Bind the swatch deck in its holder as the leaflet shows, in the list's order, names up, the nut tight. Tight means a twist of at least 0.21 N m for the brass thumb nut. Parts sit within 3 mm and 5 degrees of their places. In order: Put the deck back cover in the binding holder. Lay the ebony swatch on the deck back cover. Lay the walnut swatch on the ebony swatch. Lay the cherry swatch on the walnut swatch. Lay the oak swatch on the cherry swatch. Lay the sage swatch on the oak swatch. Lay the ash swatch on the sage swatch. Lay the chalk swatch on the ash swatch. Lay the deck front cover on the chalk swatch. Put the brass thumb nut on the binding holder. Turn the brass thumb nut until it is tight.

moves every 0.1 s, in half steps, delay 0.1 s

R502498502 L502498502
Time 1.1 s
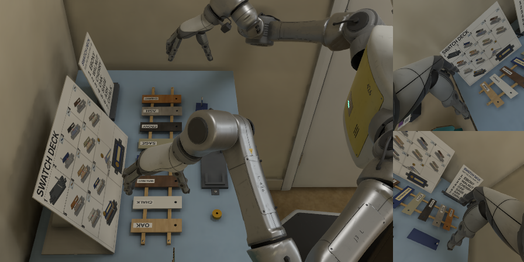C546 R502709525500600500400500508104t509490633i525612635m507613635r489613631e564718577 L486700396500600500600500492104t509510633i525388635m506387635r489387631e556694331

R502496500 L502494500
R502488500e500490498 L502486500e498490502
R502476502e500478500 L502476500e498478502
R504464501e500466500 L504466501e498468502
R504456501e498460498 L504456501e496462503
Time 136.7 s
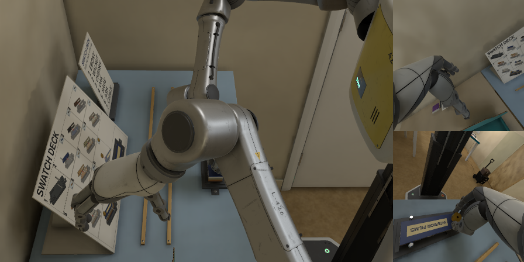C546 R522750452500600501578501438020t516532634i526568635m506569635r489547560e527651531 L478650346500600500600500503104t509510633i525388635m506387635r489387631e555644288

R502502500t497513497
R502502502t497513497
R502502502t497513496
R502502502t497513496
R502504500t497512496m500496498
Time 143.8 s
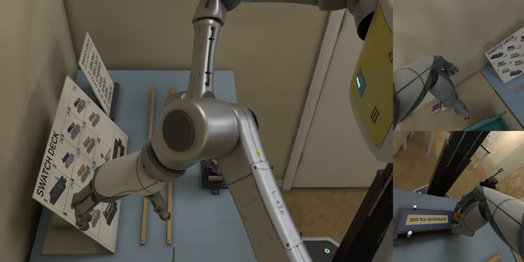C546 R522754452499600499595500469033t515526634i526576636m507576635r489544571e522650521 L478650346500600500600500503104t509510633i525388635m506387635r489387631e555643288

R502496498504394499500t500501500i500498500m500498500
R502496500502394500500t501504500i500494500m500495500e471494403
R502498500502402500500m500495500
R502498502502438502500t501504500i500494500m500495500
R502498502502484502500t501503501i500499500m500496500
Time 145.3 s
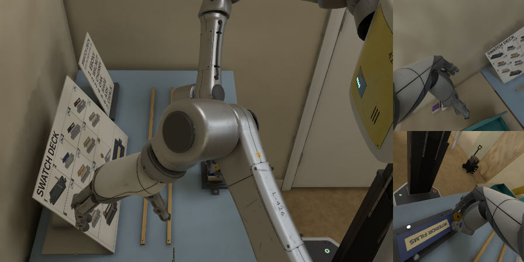C546 R522754452500600502549502413020t516532634i527569635m506569635r489544565e528647535 L478650346500600500600500503104t509510633i525388635m506387635r489387631e555643288

R504498501496574501500t501512497r500501497e558538567
R506498501496574501500t500511497i498492498r500501497e600596584
R506498501496576503500t500512496r500501498
R505498503499582504500t500512496
R504498501499594504500t500513496i499493498m501495497r500502499
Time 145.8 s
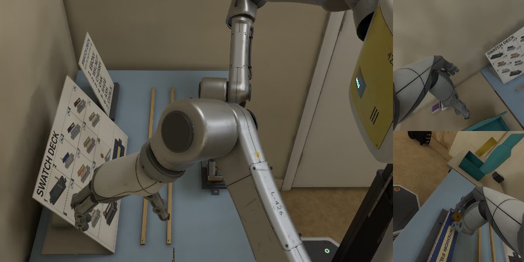C546 R522753452501600501482501402021t515531634i526568635m506568635r489545561e553669552 L478650346500600500600500503104t509510633i525388635m506387635r489387631e555644288

R504498499499604504500t500513497
R502498500499606504500t500513497
R502498500501606504500t500513497
R502498500501606504500t500513496
R502498500503606504500t500513496m499494498e588608389
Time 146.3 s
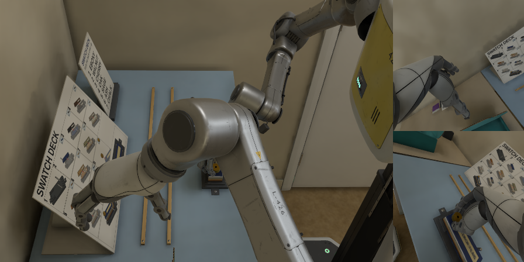C546 R522754452502600499410501457021t515531634i526568635m507569635r489547560e588703541 L478650346500600500600500503104t509510633i525388635m506387635r489387631e555644288

R502498500503606504500t500513496
R504496499503588504500t500507498i499496499m500497499e547568384
R504496499502548502500t500501500i500499500m501500500
Rt500499500i500501500m501501500
R500498502502502502500m500501500
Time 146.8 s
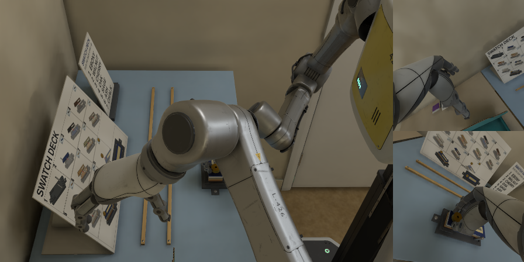C546 R523753452501600499401501515023t515530634i526569636m507570635r489547560e598717520 L478650345500600500600500503104t509510633i525388635m506387635r489387631e555644289

Rt500499500i500501500
Ri500502500m500502500
Rt499496500i500505500m500505500
Ri500506500r500498505
Ri499504500r500497507
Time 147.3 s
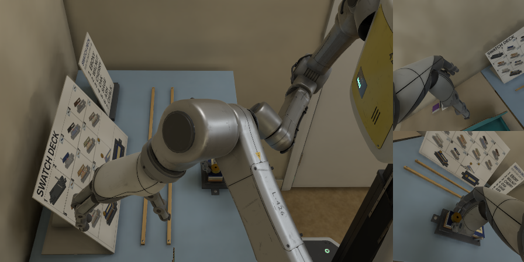C546 R522753452500600500401500515031t515526634i526574636m507574635r489546561e598718520 L478650346500600500600500503104t509510633i525388635m506387635r489387631e555644288

Rt500499500m500502500r500497507
R502498502500480500500r500499506
R502498502500440500500
R501498504500410500500r500500503e443426615
R501498506498398500500
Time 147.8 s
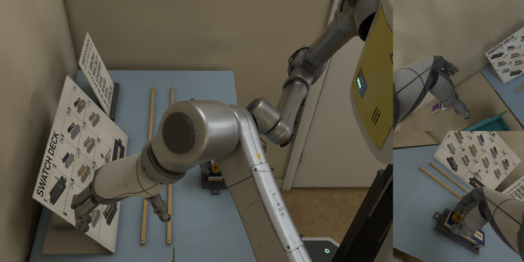C546 R522753451500600502402500478034t514525634i525576636m507576635r489544570e592710533 L478650345500600500600500503104t509510633i525388635m506387635r489387631e555644288

R501498506498394498500
R501498504498394498500
R502496502497394496500
R502496500497396496500e351350532
R500494502497400496500
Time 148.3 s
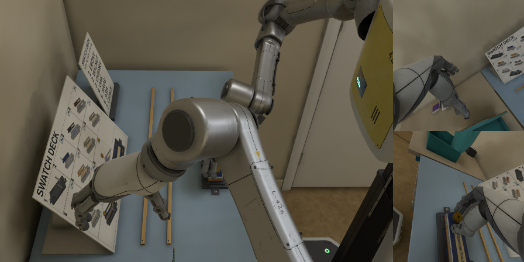C546 R523754451499600502463501407034t514525634i525576636m507576635r489544571e564679552 L478650346500600500600500503104t509510633i525388635m506387635r489387631e555644288

R499494504497408496500
R499496504497414496500e350348430
R497496505499422496500e366364405
R497494505502428498500e408418414
R500494500502426498500e453484437
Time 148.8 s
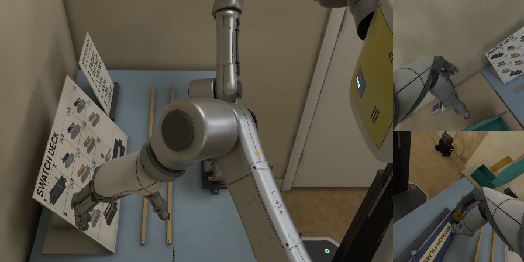C546 R521754453498600500537501407034t514525634i525576636m507576635r489544571e531646538 L478650346500600500600500503104t509510633i525388635m506387635r489387631e555643288

R506496499501414496500
R506496499501402496500
R504496497502396498500e458516410
R501496496502394498500
R501498496502394498500
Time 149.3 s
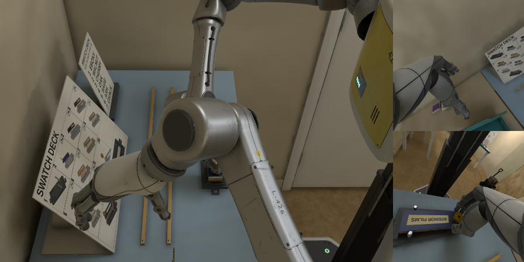C546 R522753452500600499595500469034t514525634i525576636m507576635r489544571e522650521 L478650346500600500600500503104t509510633i525388635m506387635r489387631e555643288

R502498498504394499500t500501500i500498500m500499500e469502404
R504498499504394501500t501504500i500494500m500495500
R504498499502402502500e477490413
R504498501502438500500t501504500i500494500m500495500
R502498502502476500500t501504500i500499500m500496500
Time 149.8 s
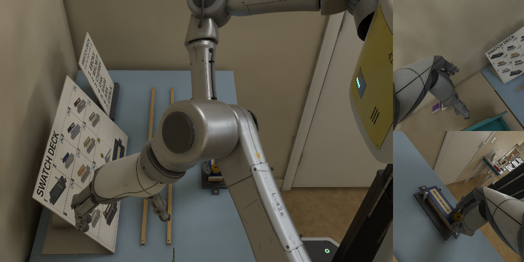C546 R522753452500600500587500549025t515529634i526570636m507571635r489544571e515649502 L478650345500600500600500503104t509510633i525388635m506387635r489387631e555643288

hold
Rt500499500i500497499m500499500
Rt500505499i500494499m499497499r500500499
Rt501511497i499492498m499495498r500500497
R500498502500506500500t501514496i499493498m500494497
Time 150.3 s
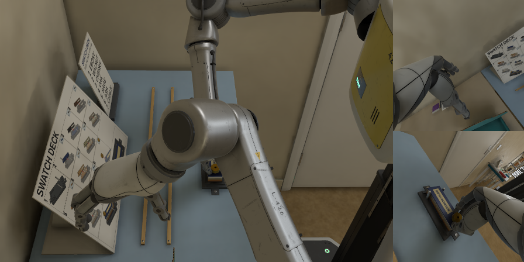C546 R522753452500600500586500551021t515531634i526568636m506569635r489544570e515649501 L478650346500600500600500503104t509510633i525388635m506387635r489387631e555643288

R500498502500542502500t500508498i499495499m500496499r500500497
R503498504500580502500t500509498i499494498m500495498r500500497
R501498504498600500500t500509498i499493498r500500497e521508577
R501500504498604500500t500511497m500494498r500500497
R503498504498604500500t501513497i499493498m500494498r500501497e531502586
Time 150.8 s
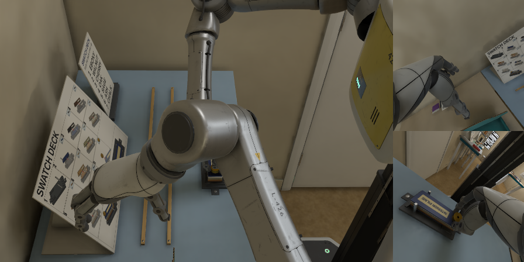C546 R522753452500600501599500486020t515532634i526568635m507569635r489544565e520650516 L478650346500600500600500503104t509510633i525388635m506387635r489387631e555643288

R503498504498604500500t501513496i498492498m500493498r500501497
R501498504498606500500t501513497r500501497e537490585
R501500504498604502500t501513497
R501500506498594502500t501513497r500501498
R501500506496582503500t500512496
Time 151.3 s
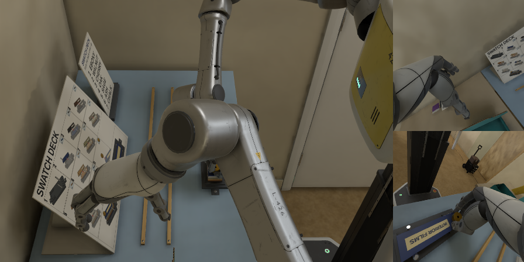C546 R522753452500600502549502413020t516532634i526568636m507569635r489545561e529647535 L479650346500600500600500503104t509510633i525388635m506387635r489387631e555644288

R504500501496576501500t500511497m500494498r499502499e565546570
R506500499496576501500t500510497i499492498e604600584
R504500501498578502500t500511497
R505498503499586504500t500511497i499494498m499496498
R504500501499598504500t500512497
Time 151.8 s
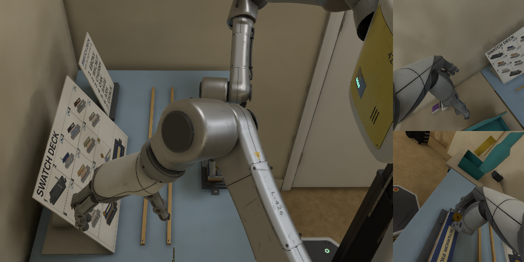C546 R522753452502600501479502402020t515531634i526567636m507568635r488547560e555670552 L478650346500600500600500503104t509510633i525388635m506387635r489387631e555644288

R504500501499604504500t500511497
R502498502499606504500t500513497m500495498
R502498500501608504500t500513496i499493498m500494498
R502498500503608504500t500513496
R502498500503606504500t500513496i498492498
